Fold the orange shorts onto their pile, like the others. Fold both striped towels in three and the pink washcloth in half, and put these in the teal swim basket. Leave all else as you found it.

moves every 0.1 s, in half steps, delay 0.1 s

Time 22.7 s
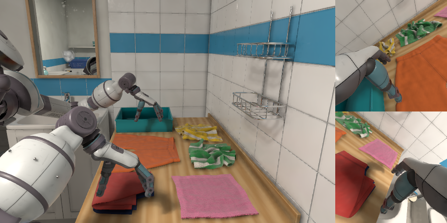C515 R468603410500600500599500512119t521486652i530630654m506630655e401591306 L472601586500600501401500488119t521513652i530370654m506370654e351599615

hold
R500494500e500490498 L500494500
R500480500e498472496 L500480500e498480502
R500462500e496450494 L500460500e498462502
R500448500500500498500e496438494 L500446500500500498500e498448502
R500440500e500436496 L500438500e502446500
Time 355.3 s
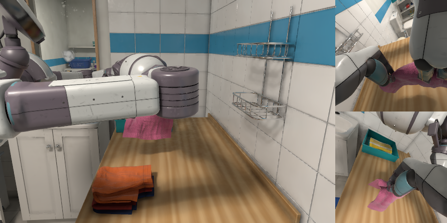C515 R461574522499600500532500595000t522549652i530561653m506564655e505523393 L496576528500600499449500586000t520458654i527437655m505438654e383544587

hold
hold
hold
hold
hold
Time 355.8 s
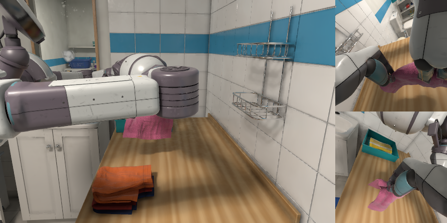C515 R461574522499600500532500595000t522549652i530561653m506564655e505523393 L496576528500600499449500586000t520458654i527437655m505438654e383544587

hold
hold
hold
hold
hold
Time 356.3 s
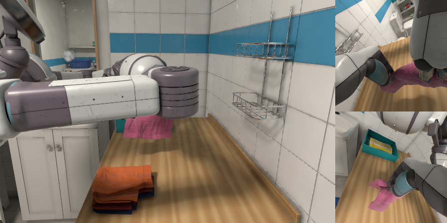C515 R461574522499600500532500595000t522549652i530561653m506564655e505523393 L496576528500600499449500586000t520458654i527437655m505438654e383544587

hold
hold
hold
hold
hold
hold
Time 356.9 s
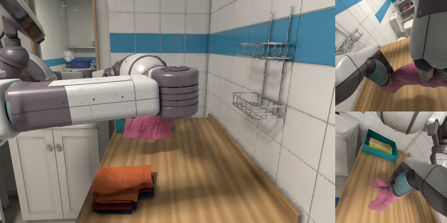C515 R461574522499600500532500595000t522549652i530561653m506564655e505523393 L496576528500600499449500586000t520458654i527437655m505438654e383544587

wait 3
B500501500
B500504500
B501508500
B502512500
B502515500
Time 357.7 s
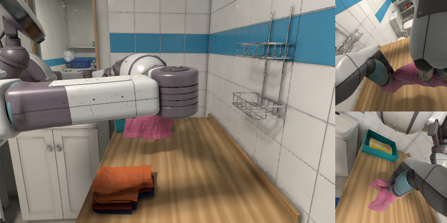C515 R461574523499600501532500595000t522549652i530561653m506564655e505523394 L496576529500600500449500586000t520458654i527437655m505438654e383544588

B502519500
L500500502 B502522500
B503525500
B503527500
B503530500
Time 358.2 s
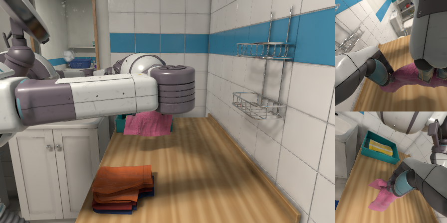C515 R460574533499600500532500595000t522549652i530561653m506564655e504523404 L495576539500600500449500586000t520458654i527437655m505438654e382544598

B503533500
B504535500
B504537500
B504539500
B504540500
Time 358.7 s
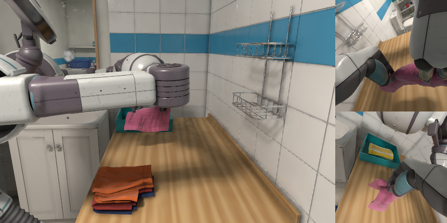C515 R458574550499600500532500595000t522549652i530561653m506564655e502523421 L493576555500600500449500586000t520458654i527437655m505438654e380544614

B505541500
B505542500
B505542500
B504542500
B504542500
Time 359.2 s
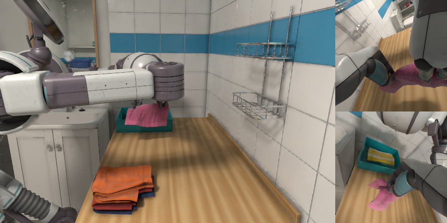C515 R455574570499600500532500595000t522549652i530561653m506564655e499523441 L490576576500600499449500586000t520458654i527437655m505438654e377544635

B504542500
B505542500
B505540500
B504539500
B504537500
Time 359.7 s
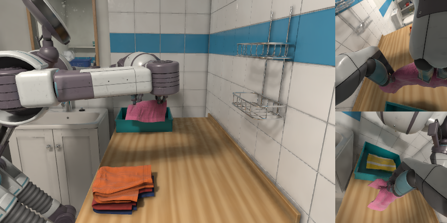C515 R452574591499600500532500595000t522549652i530561653m506564655e497523462 L488576597500600499449500586000t520458654i527437655m505438654e374544656

B504535500
B504533500
B503531500
B503528500
B503525500
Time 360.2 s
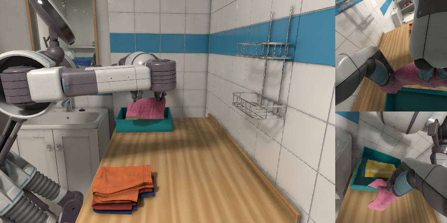C515 R450575609499600500532500595000t522549652i530561653m506564655e494523480 L486576615500600499449500586000t520458654i527437655m505438654e372544673

B502522500
B502519500
B502515500
B501511500
B501508500
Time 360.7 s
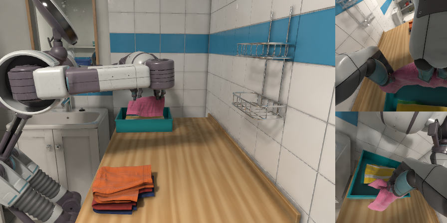C515 R449574620499600500532500595000t522549652i530561653m506564655e493523490 L484576625500600499449500586000t520458654i527437655m505438654e371544684

B500505500
hold
hold
hold
hold
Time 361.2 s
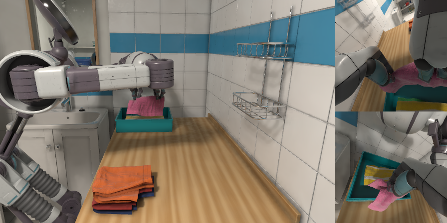C515 R448574622499600500532500595000t522549652i530561653m506564655e493523493 L484576627500600499449500586000t520458654i527437655m505438654e370544686

hold
hold
hold
hold
hold
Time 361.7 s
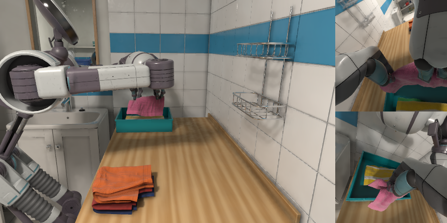C515 R449575622499600500532500595000t522549652i530561653m506564655e493523493 L484576627500600499449500586000t520458654i527437655m505438654e370544686

hold
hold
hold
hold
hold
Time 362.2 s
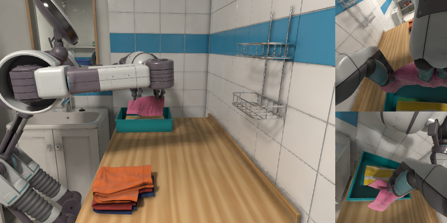C515 R449574622499600500532500595000t522549652i530561653m506564655e493523493 L484576627500600499449500586000t520458654i527437655m505438654e371544686

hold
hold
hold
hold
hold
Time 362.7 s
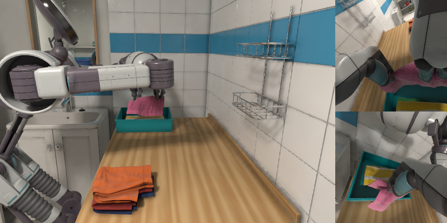C515 R449574622499600500532500595000t522549652i530561653m506564655e493523493 L484576627500600499449500586000t520458654i527437655m505438654e371544686

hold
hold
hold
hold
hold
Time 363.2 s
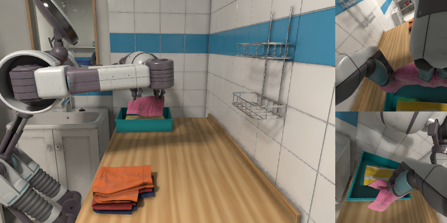C515 R449574622499600500532500595000t522549652i530561653m506564655e493523493 L484576627500600499449500586000t520458654i527437655m505438654e370544686

R500506502 L500506502
R500514506 L500514506
R498522510 L498522510
R497524514 L497526514
R497526516 L497528516
R497530516 L497528518
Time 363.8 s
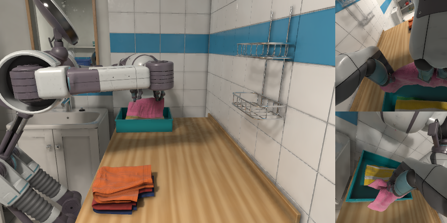C515 R448578623499600500532500595000t522549652i530561653m506564655e492525494 L483580629500600499449500586000t520458654i527437655m505438654e369545686

R497532518500500498500 L497530520
R497534520 L497532522502500498500
R497534524 L497536524
R495536526 L495536526
R495534530 L495534530
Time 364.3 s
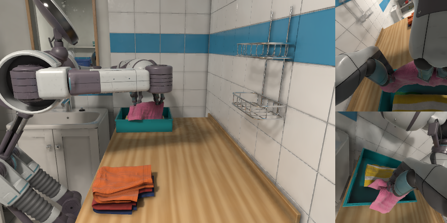C515 R448586628500600500532500595000t522549652i530561653m506564655e491530499 L483588634500600500449500586000t520458654i527437655m505438654e366546686

R495530532500502500500 L495528532
R494522536 L494524536
R494516540 L494516540
R492512542 L494512544
R492512544 L494512544
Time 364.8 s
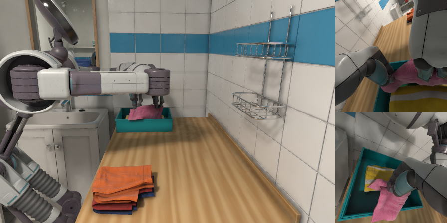C515 R446593637500600500533500594000t522549652i530561653m506564655e489534507 L482594643500600500449500586000t520458654i527437655m505438654e362547687

R494512542 L494512542e490494502
R494514538 L494514538e490492502
R494514534 L494514534
R495514530 L495516532
R495514528 L495516528
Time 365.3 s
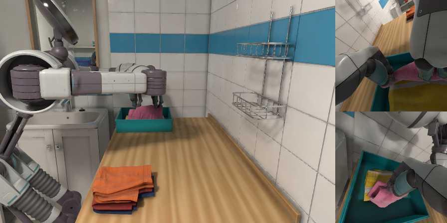C515 R445596647500600500533500594000t522549652i530561653m506564655e485535516 L480598653500600500449500586000t520458654i527437655m505438654e360546687

R497514526 L497514526
R497512522e491522514 L497512520
R497510516e491530512 L497510518
R498508508e496524504
L500502504
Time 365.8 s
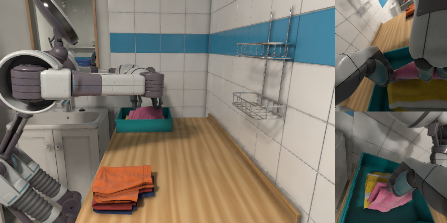C515 R444600653500600500533500594000t522549652i530561653m506564655e482540521 L479601659500600500449500586000t520458654i527437655m505438654e358546687

R500500500
hold
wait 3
R500504506 L500504506
R499508514 L499508514
R497512522 L497512522
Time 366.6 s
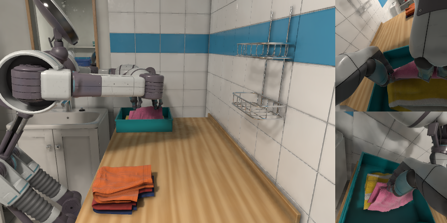C515 R444600653500600500533500594000t522549652i530561653m506564655e481541522 L479601660500600500449500586000t520458654i527437655m505438654e358546687

R497514528 L497514526498500500500
R497516530 L497516530
R497518532 L497518532
R495522532 L495522532
R495524532e479538525 L495524532
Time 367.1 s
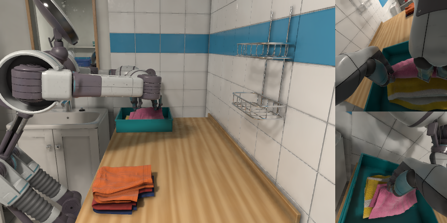C515 R443604660500600500533500594000t522549652i530561653m506564655e478543528 L478605666500600499449501586000t520458654i527437655m505438654e358547687

R495524532e475556523 L495524532
R495526530e477548521 L497524530
R497524526e481524519 L497524526
R497524520e485516515 L495526520
R499520514 L497520516
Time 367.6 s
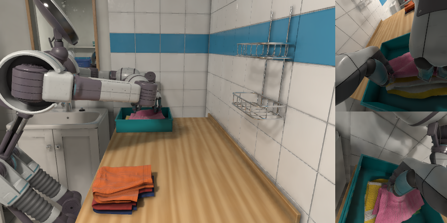C515 R442610668500600500533500594000t522549652i530561653m506564655e472552534 L477611674500600499449501586000t520458654i527437655m505438654e358548687

R498518510 L498518510
R500512506 L500510504
L500504502
hold
hold
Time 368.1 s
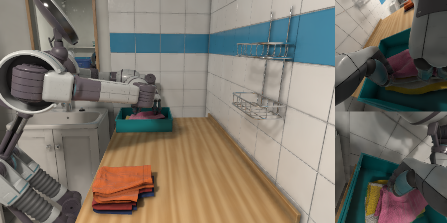C515 R442613670500600500533500594000t522549652i530561653m506564655e471554535 L477615676500600500449500586000t520458654i527437655m505438654e358549687

hold
Rt502520492i500491496m501493496 Lt504474491i502516493m502505497
Rt501505497i500504500m500505499 Lt503489496i502501498m501493500
Rt499488501i500514502m500515500 Lt502506499i502486501m501480502
Rt499481502i500518502m500514500 Lt500512500i500479500m500483501
Rt499481502i500517501m500515500 Lt501516501i500480500m500485500
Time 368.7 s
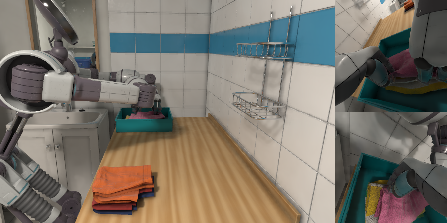C515 R442613670500600500533500594007t522544652i530571654m506573654e471554535 L477615676500600500449500586011t521458652i530429655m506425655e358549687

Rt500490500i500511500m500510500 Lt500509500i500489499
Lt500503500i500497500
Rm500502500
Lt500499500i500501500
Lt500499500
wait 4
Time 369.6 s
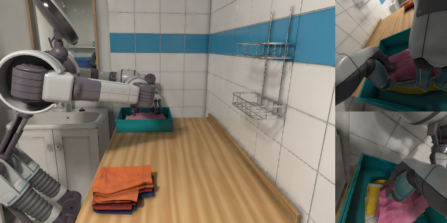C515 R442613670500600500533500594035t522530653i530585654m506586654e471554535 L477615676500600500449500586034t521469653i530415655m506415654e358549687

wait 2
R498496500 L500496500
R498490502 L500492502
R500482502 L500484502
R500476502 L500476502
R500470502 L500468502
R500462502 L500460502
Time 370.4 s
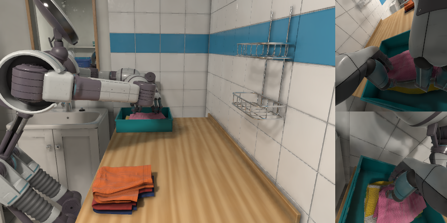C515 R442609670500600500533500594035t522530653i530585654m506586654e471552536 L477611676500600500449500586034t521469653i530415655m506415654e358548687

R500458498 L500458498e496484502
R500458496 L500458494e496484502
R502464492 L500464492e500486502
R502472490 L500472492
R500482492 L502482494
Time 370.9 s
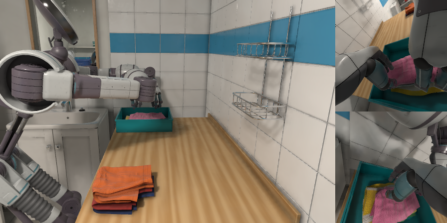C515 R442600669500600500533500594035t522530653i530585654m506586654e472547535 L477601675500600500449500586034t521469653i530415655m506415654e357545687

hold
hold
hold
R490494492
R479488481
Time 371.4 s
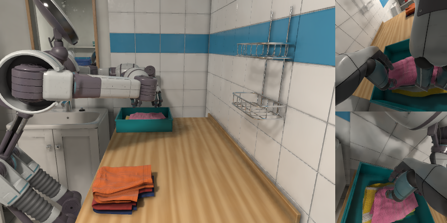C515 R442598669500600500533500594035t522530653i530585654m506586654e473546535 L477600675500600500449500586034t521469653i530415655m506415654e357545687

R467484471500502500500
R460484464498504502500
R452486462498504502500
R446488462498504500500e504500494
R442492461500504500500
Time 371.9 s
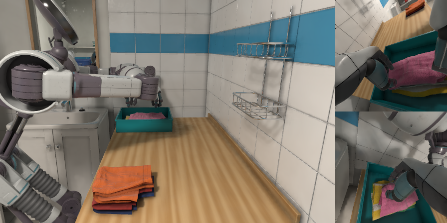C515 R432595661500600500535500594035t522530653i530585654m506586654e475544532 L477600675500600500449500586034t521469653i530415655m506415654e357545687

R442494461
R446498464498504500500
R449498468
R455498476
R465500480500502502500
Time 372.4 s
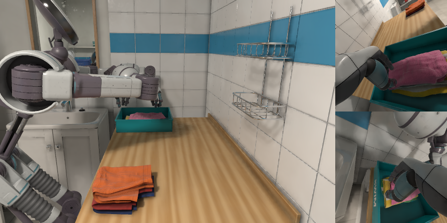C515 R418593652500600500538500592035t522530653i530585654m506586654e475544532 L477600675500600500449500586034t521469653i530415655m506415654e357545687

R478500489
L500500498
R500500500498500500500
hold
hold
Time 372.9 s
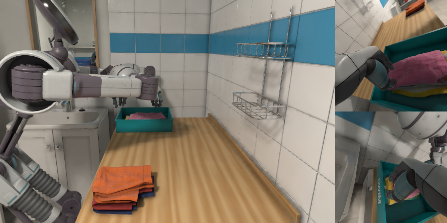C515 R415593650499600500539501592035t522530653i530585654m506586654e475544532 L477600675500600500449500586034t521469653i530415655m506415654e357545687

R510502502t500503500i500497500m500497500
R520506503t500507500i500493500m500494500
R532512505t500510500i500491500m500491500
R538516506500498500500t500505500i500495500m500496500
R542520508t500503500i500496500m500496500e509516482
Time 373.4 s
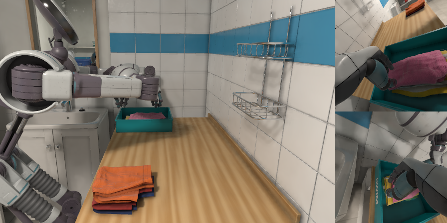C515 R419595650499600499539501592019t522538653i530577655m506578654e476544531 L477600675500600500449500586034t521469653i530415655m506415654e357545687

R544524508t500503500m500497500
R542528508t500501500m500499500
R542530508500498498500t500509498i500493498m500497499
R540534508t500501500i500499500m500499500
R538536510t500504499i500497499m500499500
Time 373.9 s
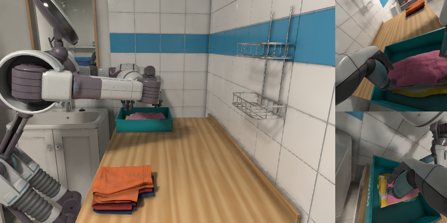C515 R429602652500600499537501593009t522544652i530571654m506575654e477547527 L477600675500600500449500586034t521469653i530415655m506415654e357545687

R536538510502498500500t499497501i500503501m500500501
R532540509
R524540507e498528494
R514536507500498500500e492544498
R506532506e488552497
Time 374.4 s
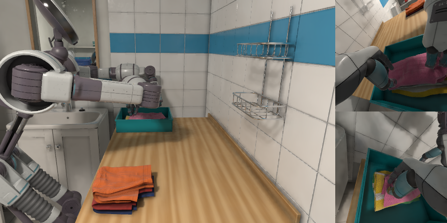C515 R437611655500600500536500593012t521542653i530574655m506574655e478552525 L477600675500600500449500586034t521469653i530415655m506415654e357545687

R502528504e488546497
R500516502e492526500
hold
R500500500
hold
Rt501500500
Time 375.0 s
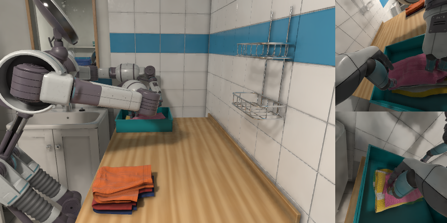C515 R438616655500600500536500593012t521542653i530574655m506574655e476561525 L477600675500600500449500586034t521469653i530415655m506415654e357545687

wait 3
R500502504
R498502506
R496502510
R495502512
R495502512
R495502512
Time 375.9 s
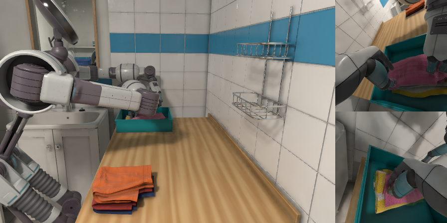C515 R437616657500600500536500593012t522542653i530574655m506574655e475561526 L477600675500600500449500586034t521469653i530415655m506415654e357545687

R497500512
R497500512t500499501
R497500512
R498500510
Rt500501500
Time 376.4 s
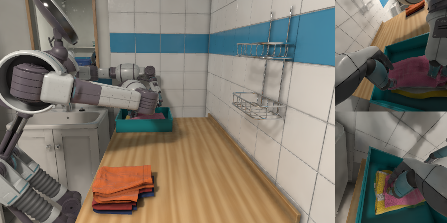C515 R436616660500600499536501593013t521541654i530574655m506574655e473560529 L477600675500600500449500586034t521469653i530415655m506415654e357545687

hold
hold
Rt500501499
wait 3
R500496502
R500494504
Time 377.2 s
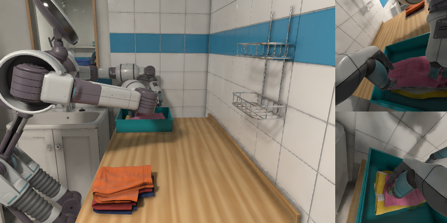C515 R436616661500600500536500593012t521542653i530574655m506574655e473560529 L477600675500600500449500586034t521469653i530415655m506415654e357545687

R498494510
R495496512
R495496516
R495498516
R495498518
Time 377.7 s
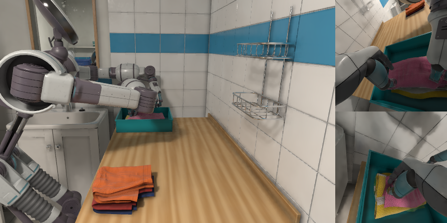C515 R436615663500600500536500593012t521542653i530574655m506574655e472559531 L477600675500600500449500586034t521469653i530415655m506415654e357545687

R495496518
R495490516
R495484512
R494474508
R492464504
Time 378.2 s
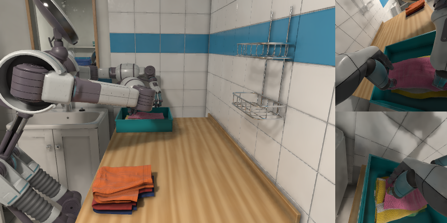C515 R434612667500600499536501593012t521542653i530574655m506574655e470558535 L477600675500600500449500586034t521469653i530415655m506415654e357545687

R486452497e502482504
R483444487e506480500
R473442473
R466446460
R458454450
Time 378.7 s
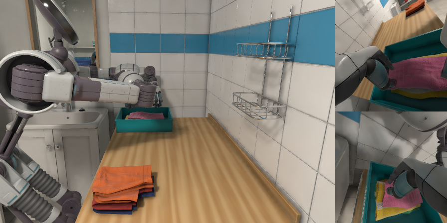C515 R430600664500600500536500593012t521542653i530574655m506574655e471553535 L477600675500600500449500586034t521469653i530415655m506415654e357545687

R458466448
R466478454
R476486465e513480489
R487494479e508478494
hold
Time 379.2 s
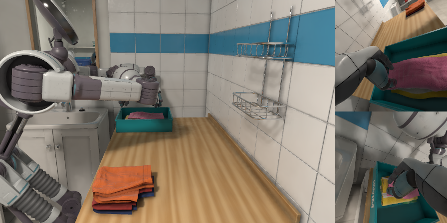C515 R421593653500600500536500593012t521542653i530574655m506574655e475548531 L477600675500600500449500586034t521469653i530415655m506415654e357545687

hold
hold
hold
R505492486500502500500t500496500i500504500m500504500 L502488490500498500500t500504500i500496500m500496500
R509484472500504500500t500493500i500507500m500507500 L505474480500496500500t500507500i500492500m500492500
R514476457500506500500t500490500i500510500m500510500e523476467 L509460468500494500500t500510500i500490500m500490500
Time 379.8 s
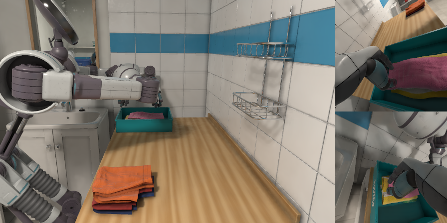C515 R421593652500600500536500593014t521541653i530575655m506575655e476547530 L477599674500600499448500586036t521470653i530414655m506414654e357545687

R516474447500506500500t500489500i500511500m500511500e530448461 L512456462500492500500t500511500i500489500m500489500
R521472439500506500500t500489500i500511500m500511500e534444451 L514454457500492500500t500511500i500489500m500489500
R523474433500506500500t500489500i500511500m500511500 L514456453500492500500t500511500i500489500m500489500
R527476427500508500500t500489500i500511500m500510500 L516460445500492500500t500509500i500491500m500491500
R532480419498508500500t500488500i500511500m500510500 L519468439500490500500t500506500m500495500
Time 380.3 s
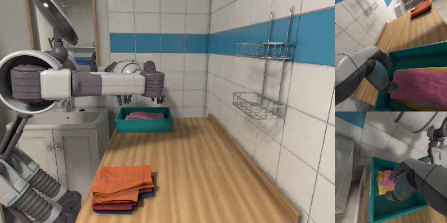C515 R426586638500600500541499591046t521525653i530592655m506592655e483537519 L480589665500600500443500582069t521486653i530397655m506397654e358543688

R538480414498508500500t500488500i500511500m500511500 L519476431500490500500
R540480410498508500500t500490500i500509500m500510500 L521476429500490500500
R542482408498508502500 L521480425500490500500e522496499
R546484406498508502500 L523480423500490500500e528500497
R550486404498508500500 L524482421500490500500e528504497
